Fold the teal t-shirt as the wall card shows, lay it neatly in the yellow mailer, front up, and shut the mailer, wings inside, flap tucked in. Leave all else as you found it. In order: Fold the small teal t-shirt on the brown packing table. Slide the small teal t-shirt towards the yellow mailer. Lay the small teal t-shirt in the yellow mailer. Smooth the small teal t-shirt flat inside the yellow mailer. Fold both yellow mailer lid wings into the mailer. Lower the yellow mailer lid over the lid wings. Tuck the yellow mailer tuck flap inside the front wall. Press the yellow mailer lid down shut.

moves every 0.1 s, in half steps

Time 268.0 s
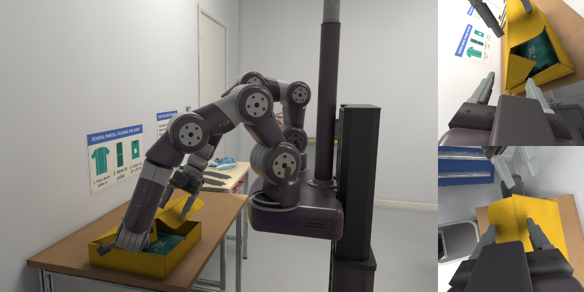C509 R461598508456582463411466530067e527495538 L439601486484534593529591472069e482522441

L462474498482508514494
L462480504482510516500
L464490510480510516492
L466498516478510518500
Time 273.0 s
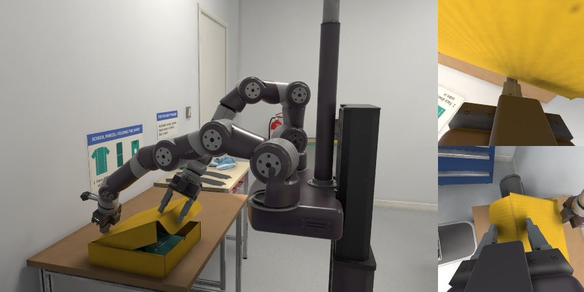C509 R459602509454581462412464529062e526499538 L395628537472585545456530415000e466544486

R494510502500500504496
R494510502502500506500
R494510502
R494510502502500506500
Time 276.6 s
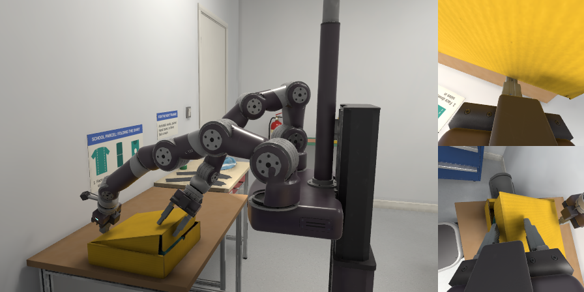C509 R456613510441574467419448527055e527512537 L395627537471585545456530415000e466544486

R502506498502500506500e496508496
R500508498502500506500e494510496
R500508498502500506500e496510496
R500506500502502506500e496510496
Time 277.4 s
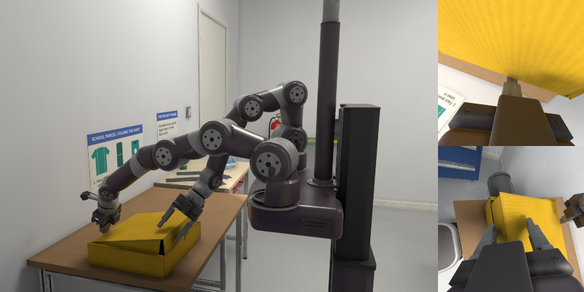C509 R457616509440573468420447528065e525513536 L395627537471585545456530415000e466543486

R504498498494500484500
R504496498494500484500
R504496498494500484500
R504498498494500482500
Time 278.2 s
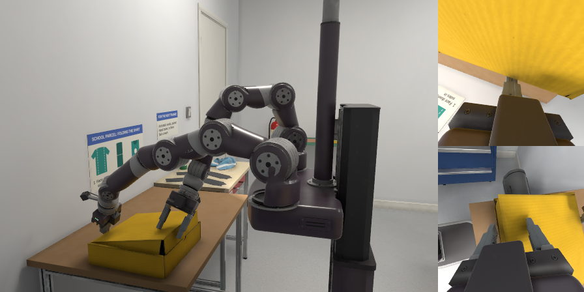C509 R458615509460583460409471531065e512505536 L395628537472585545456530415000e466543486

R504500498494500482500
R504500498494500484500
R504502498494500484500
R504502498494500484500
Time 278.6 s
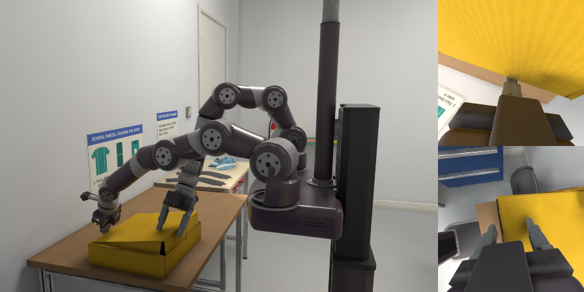C509 R459615509471585457407484532065e506503537 L395628537472585545456530415000e466543486

R504502498494500484500
R504502500496500486503
R504500500496500490500
R504500500498500492500
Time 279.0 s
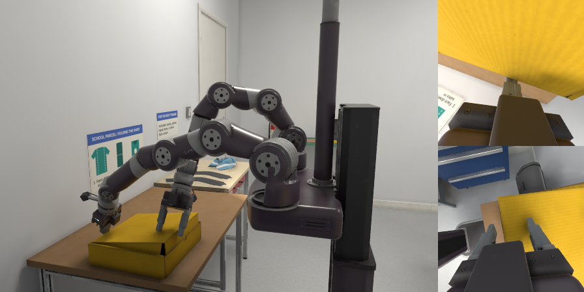C509 R459615509478586454406494532068e501503538 L395628537472585545456530415000e466543486

hold
hold
hold
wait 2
R504502498
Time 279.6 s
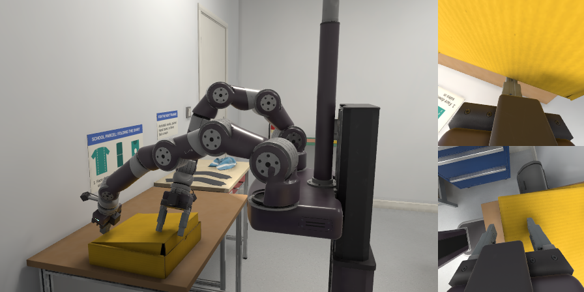C509 R459615509479587454406495532068e501503538 L395628537472585545456530415000e466543486

R506506498498500502500
R508510496498498502500
R506510498500498502500
R506510498502500502500
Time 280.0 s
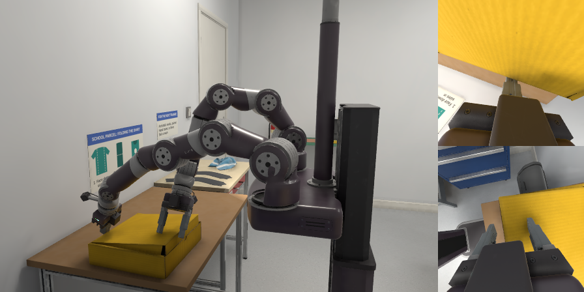C509 R460617509478586454405493532068e501504538 L396628537472585545456530415000e466543486

R504510498502500504500
R504508498
R504508498500500504500
R504510500502500504500
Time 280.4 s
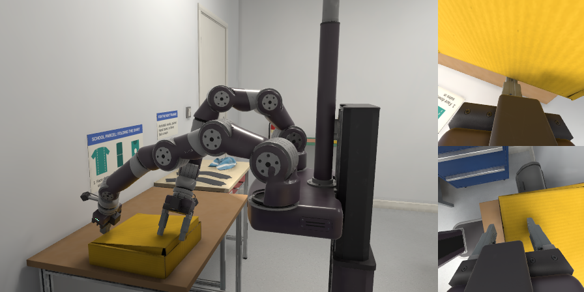C509 R460619508476586455406490532068e501506538 L396628537472585545456530415000e466543486

R502510500502500504500
R502508500
R502508500500500504500
R502510500502500504500
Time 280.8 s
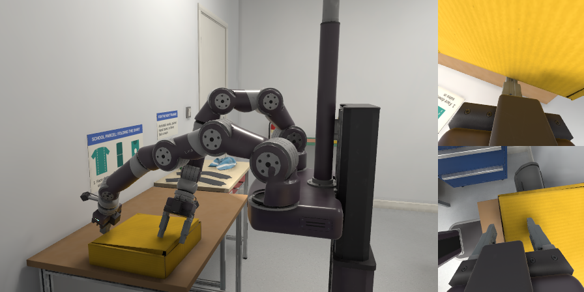C509 R460621508473585455406487532068e502508537 L395628537472585545456530415000e466543486

R504510500502500504500
R504510500502500504500
R502508500
R502508500502500502500
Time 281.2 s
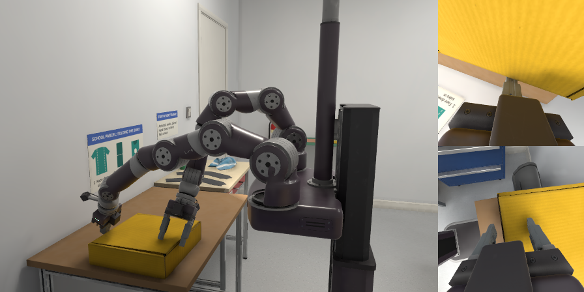C509 R460623508471585456406484531068e503510537 L396628537472585545456530415000e466543486

R502510500502500504500
R502510498502500504500
R504510498500500504500
R504508500500500504500
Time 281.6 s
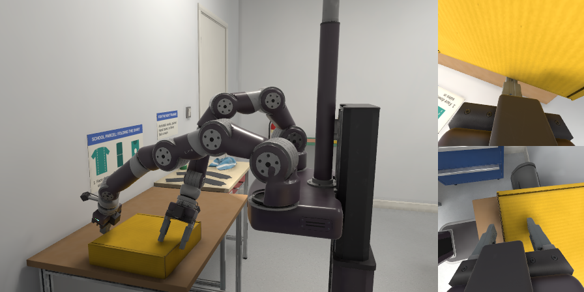C509 R460626508468584457407480531068e504512536 L395628537472585545456530415000e466544486

R502506500
hold
hold
hold
R504498500 L502494498
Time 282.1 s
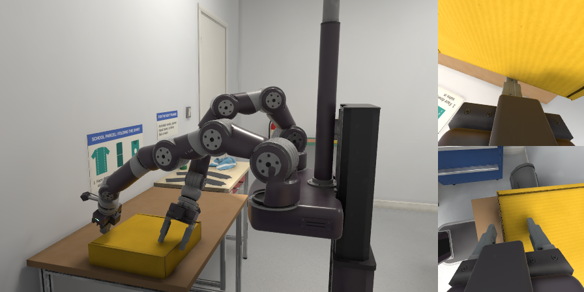C509 R460626508467584457407479531068e504513536 L396628537472585545456530415000e466544486

R502494500 L502490498500500502507
R502486500 L502486496
R502478500 L504480494500500500507
R504474502 L506474490
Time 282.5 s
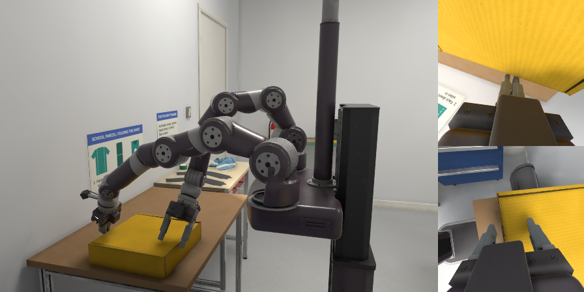C509 R460624508467584457407480531068e505510536 L396626536471585545456530415007e467541486

R504470504 L508470488500500500509
R504466506e504486504 L510466484e508472490
R504460510500500500505 L510460478500500500512
R508456520 L514454472
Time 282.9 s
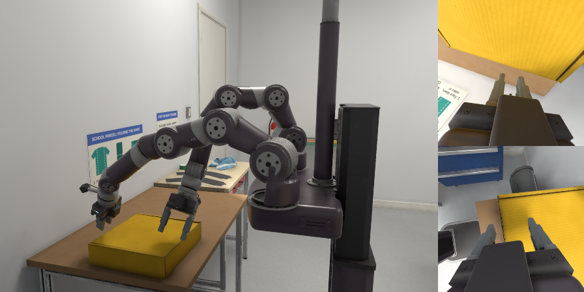C509 R460616510467584457407480531073e507504538 L397618533471585545456530415028e469533483

R510454532500500500505 L520450466498500498511
R512454546 L522446460
R513454556500500500504 L524446454500500500512
R515454562 L528446450
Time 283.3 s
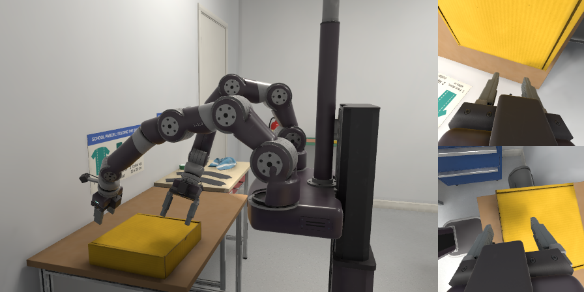C509 R463606519467584457407479531082e511495544 L401607524471585545456530415051e473520478

R515456564502500500504 L528448448500502498511
R515460566 L526454448498502498500
R515464568 L522460448498500498507
R517466570 L520466446
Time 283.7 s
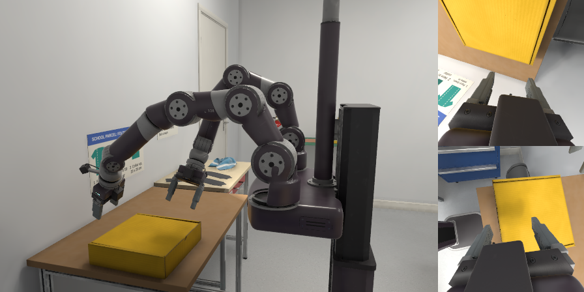C509 R466598533467584458407479531086e516487553 L406597513471585545456530415069e478509471

R517470570500500498503 L521468444500500498507
R519472574 L521470442
R519474578 L519472440498502500507
R521474584 L519474438
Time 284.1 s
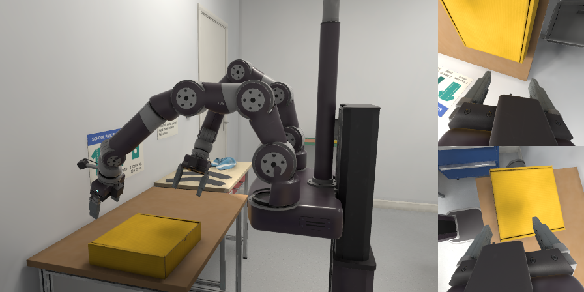C509 R470591549467584457407480531089e521482561 L410591501471585545456530415083e483502464

R523476588500500500504 L517474436498500498505
R521480586 L517480438
R519484582 L515484442500500500504e516492472
R519488572 L510486446e514496476
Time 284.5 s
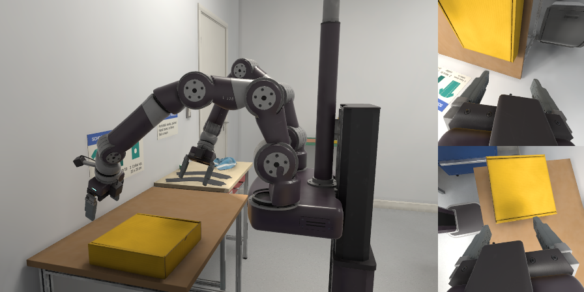C509 R474587568467584457407480531093e526481571 L413586488471585545456530415092e488499458

R515490560 L510490456
R512492548 L508492466
R510494534502500500500 L506496476
R506498518 L502498486
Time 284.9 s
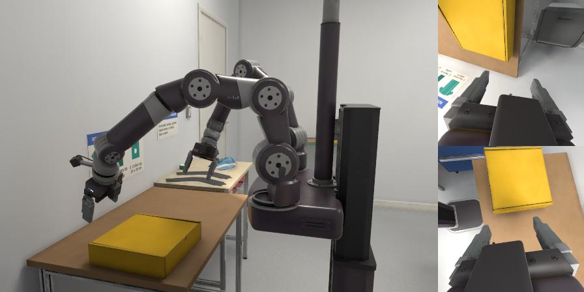C509 R477585579467584457407480531093e528481576 L415585480471585545456530415092e489498454

hold
hold
hold
hold
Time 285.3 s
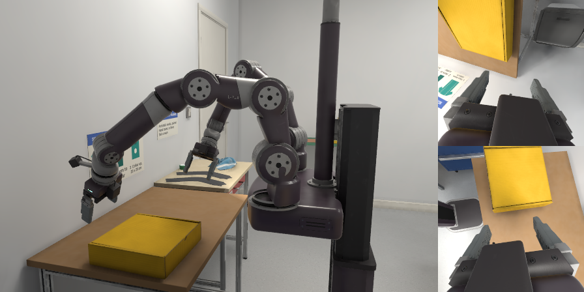C509 R477585579467584457407480531093e528482576 L414585480471585545456530415092e489498454

hold
hold
hold
hold
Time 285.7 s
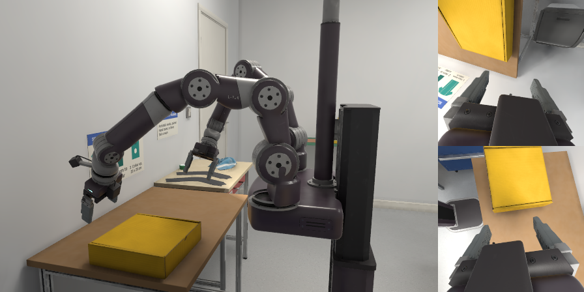C509 R477585579467584458407479531093e528482576 L414585480471585545456530415092e489498454

hold
hold
hold
hold
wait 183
done
